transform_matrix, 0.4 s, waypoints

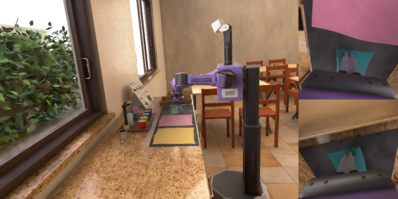R 508 -170 18, 0 0 -100, -99 -16 0, 2. L 444 25 19, 0 0 -100, 99 17 0, 3. Base. Camera 77 1702 543, 34 -91 -23, -94 -33 -10
right matrix: 0.163 -0.987 -0.001 0.508 -0.987 -0.163 0.004 -0.170 -0.004 0.001 -1.000 0.018; gripper: 0.002
left matrix: -0.172 0.985 0.001 0.444 0.985 0.172 0.002 0.025 0.001 0.002 -1.000 0.019; gripper: 0.003
base: 0.000 0.000 0.000

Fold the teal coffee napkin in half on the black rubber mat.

right matrix: 0.163 -0.987 -0.003 0.514 -0.987 -0.163 0.001 -0.171 -0.002 0.003 -1.000 0.016
left matrix: -0.168 0.986 0.001 0.450 0.986 0.168 0.002 0.026 0.002 0.001 -1.000 0.017; gripper: 0.006
